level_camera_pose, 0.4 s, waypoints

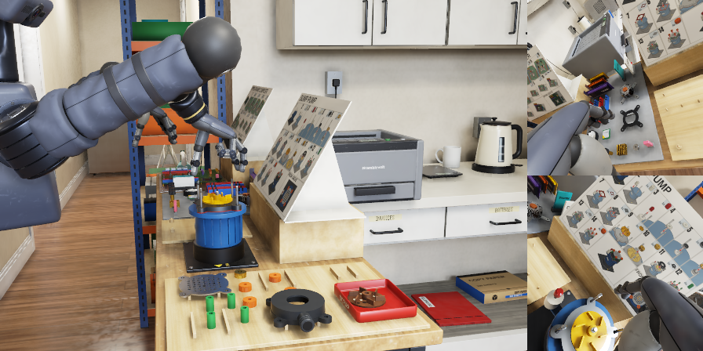R -110 227 1191, 0 100 -2, 86 1 51, 96, tips 15 -12 123, 24 105 124, 6 106 125, -10 40 66, -21 39 59. L -321 206 1515, 0 100 0, -85 0 -53, 96, tips 15 12 123, 21 -106 124, 4 -106 125, -13 -107 122, -28 -104 102. Base. Camera 446, 0 20 98, 100 1 0
R473557548500600498586501551096t500500500i500500500m500500500r500500500l500500500 L420552629500600500415500447096t500500500i500500500m500500500r500500500l500500500 B500500500

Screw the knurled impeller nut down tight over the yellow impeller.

R477553537501600499572500569067t500521502i500485501m500481500
